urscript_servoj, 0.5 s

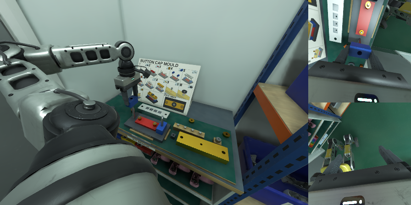R joints 150 89 -106 143 -52 114 -118, 200 -299 1053, 0 0 -100, 0 -100 0, 110. L joints 68 122 -61 123 105 -92 -55, 211 479 982, 0 0 -100, -87 -50 0, 58. Torso joints 361. Base. Head 58 35. Camera 87 75 1251, 43 69 -58, 85 -53 0
servoj([2.6245, 1.5605, -1.8496, 2.4977, -0.9015, 1.9956, -2.0558]) # right
rq_move(0) # right
servoj([1.1866, 2.1231, -1.0695, 2.1552, 1.8319, -1.6005, -0.9607]) # left
rq_move(121) # left
set_torso([0.361])
set_base([0.000, 0.000, 0.0000])
set_head([1.0136, 0.6153])

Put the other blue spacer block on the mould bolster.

servoj([1.1812, 2.1280, -1.1118, 2.1663, 1.8093, -1.5580, -0.9639]) # left
rq_move(145) # left
set_head([1.0114, 0.6153])
